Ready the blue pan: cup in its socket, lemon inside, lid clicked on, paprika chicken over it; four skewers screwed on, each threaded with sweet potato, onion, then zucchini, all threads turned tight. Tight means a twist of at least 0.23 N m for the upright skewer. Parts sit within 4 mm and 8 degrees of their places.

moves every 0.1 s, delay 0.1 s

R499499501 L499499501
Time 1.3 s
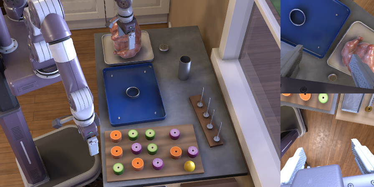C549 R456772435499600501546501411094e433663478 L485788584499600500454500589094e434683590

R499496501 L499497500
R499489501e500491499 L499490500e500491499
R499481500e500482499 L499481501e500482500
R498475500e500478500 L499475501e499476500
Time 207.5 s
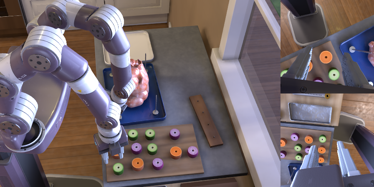C549 R478764414500600501408500462040e443646418 L469804482468592521552499586060e475686476

L513548464499510499500
R499499501 L512546469499509499500
L509537477498506499500
L506526485498504499500
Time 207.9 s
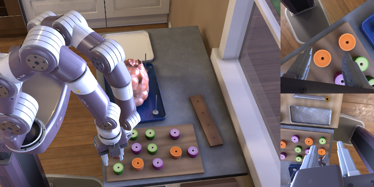C549 R478764413500600500408500462040e443646418 L474824467471592525564499577060e475706467

L503514493
hold
hold
L499500501
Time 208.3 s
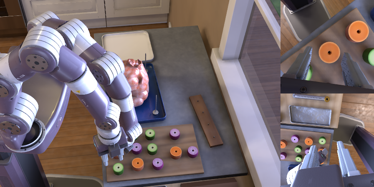C549 R478764413500600500408500462040e443646418 L476829464472593525565500576060e475710466

hold
hold
hold
R499499503 L499500502
hold
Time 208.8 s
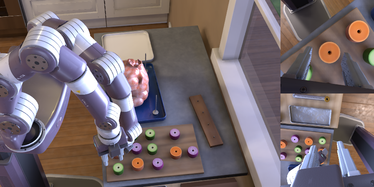C549 R478764413500600500408500462040e443646418 L476829464472593524565500576060e475710466

hold
hold
L500507503
L500514506
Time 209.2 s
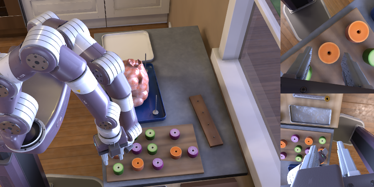C549 R478764413500600500408500462040e443646418 L476831465472593524565500576060e475711466

L499515506
L499512503500500500500
L499510501
R499499501 L499508501
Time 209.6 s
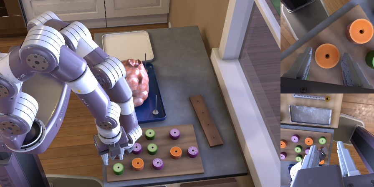C549 R478764413500600500408500462040e443646418 L476837466471593525565500576060e475717467

L499505501
hold
hold
hold
L499499501500500500497
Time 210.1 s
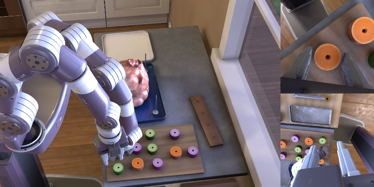C549 R478764413500600500408500462040e443646418 L476838466472593525565500576060e475719467

hold
L500499501500500500497
hold
L499499500500500500497
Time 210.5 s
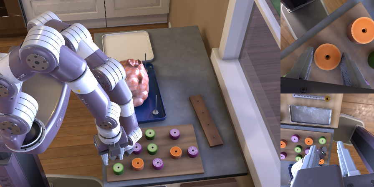C549 R478764413500600500408500462040e443646418 L476838466471593525565500576055e475719467

hold
L499499501500500500497
hold
L499500501500500500497
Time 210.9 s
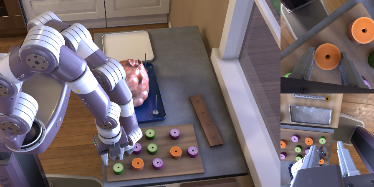C549 R478764413500600500408500462040e443646418 L476838466471593525565500576050e475719467

hold
L500491501500501500500
L500477501500502500500
L508467509500507500500
L521464523500515500500
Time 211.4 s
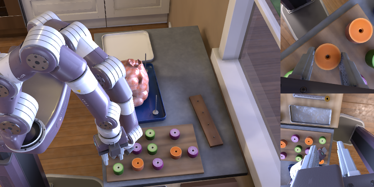C549 R478764413500600500408500462040e443646418 L476832466472593525567500574049e476711467

L532466534500522500500
L538471540500527500500
L542474543501530500500
L542475544501532499500
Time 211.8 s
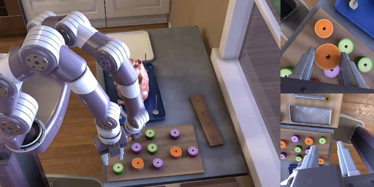C549 R478764414500600500408500462040e443646418 L491819481482593532588501548049e481699477

L541474543501533499500
L540472542502532499500
L540472541502529499500
L537475538501524499500
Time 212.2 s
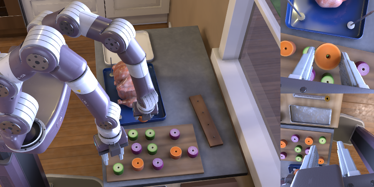C549 R478764414500600500408500462040e443646418 L508808498498593537600500503049e484689489

L531481531501518499500
L523488524501512499500
L513494514501507500500
L506497506
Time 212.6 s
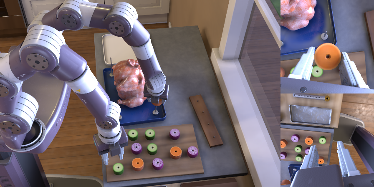C549 R478764414500600500408500462040e443646418 L520801510507593536598500480049e486685497

hold
hold
hold
hold
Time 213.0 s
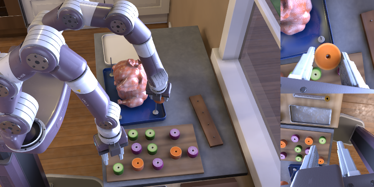C549 R478764414500600500408500462040e443646418 L521801511508593537598500479049e486685498

L496500511
L493502521500500499500
L492505524
L493507522
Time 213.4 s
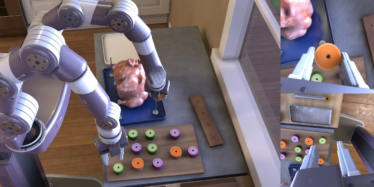C549 R478764414500600500408500462040e443646418 L519802517508593536598499479049e486685502

L496510514
L498512505
L499516500
L499519499
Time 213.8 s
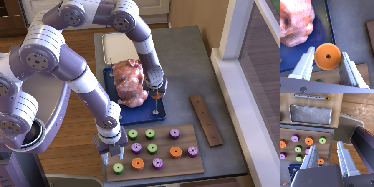C549 R478764414500600500408500462040e443646418 L518808521508593536598500479049e488690504

L499526500
L499533500
L500536500
L500535500
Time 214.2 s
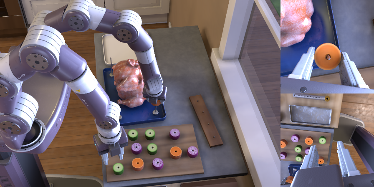C549 R478764414500600500408500462040e443646418 L518822521508593537598500479049e490703504

L499532500
L499528500
L499520500
L500513500
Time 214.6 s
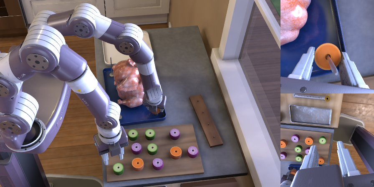C549 R478764414500600500408500462040e443646418 L518834521508593537598500479049e491715504

L500507500
L499502500
hold
hold
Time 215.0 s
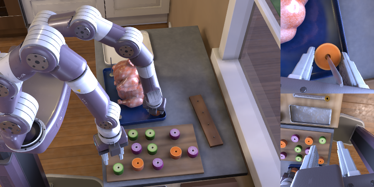C549 R478764414500600500408500462040e443646418 L518836521508593537598500479049e491717504

hold
hold
L499499500500500500510
hold
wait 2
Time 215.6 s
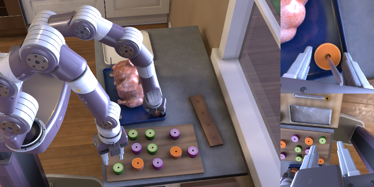C549 R478764414500600500408500462040e443646418 L518836521508593537598500479059e491717503

L499491500
L499478500
L499471496500501500500
L497471487500504501500
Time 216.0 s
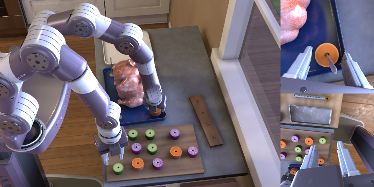C549 R478764414500600500408500462040e443646418 L518829520509593536598499478059e490709503

L498480473500508501500
L502494456500513500500
L510504447500517500500
L520506447500519500500
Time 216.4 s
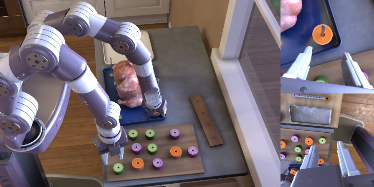C549 R478764414500600500408500462040e443646418 L520825504515593535592500461059e488706492

L530506456500518500500
L536506469500515500500
L535506481499511500500
L527506490499507499500
